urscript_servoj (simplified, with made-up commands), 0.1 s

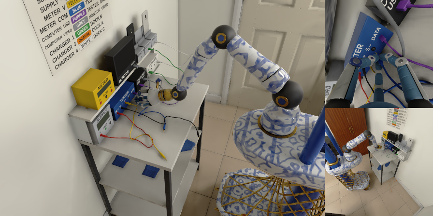R joints 18 56 24 105 8 -44 154, 736 3 862, 91 -2 -42, -42 -1 -91, 4, tips 0 -8 145, 9 5 146, -10 6 146. Torso joints 515. Base. Camera 180 912 1749, 31 -67 -67, -92 -38 -4
servoj([0.3215, 0.9764, 0.4250, 1.8282, 0.1358, -0.7700, 2.6868])
rq_move(248)
set_thumb([0.000, -0.008, 0.145])
set_index([0.009, 0.005, 0.146])
set_middle([-0.010, 0.006, 0.146])
set_torso([0.515])
set_base([0.000, 0.000, 0.0000])

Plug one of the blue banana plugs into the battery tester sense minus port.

servoj([0.3228, 0.9827, 0.4270, 1.8225, 0.1277, -0.7750, 2.6891])
rq_move(246)
set_thumb([0.000, 0.005, 0.138])
set_index([-0.014, -0.003, 0.132])
set_middle([0.012, -0.004, 0.132])
set_base([0.000, 0.000, 0.0001])
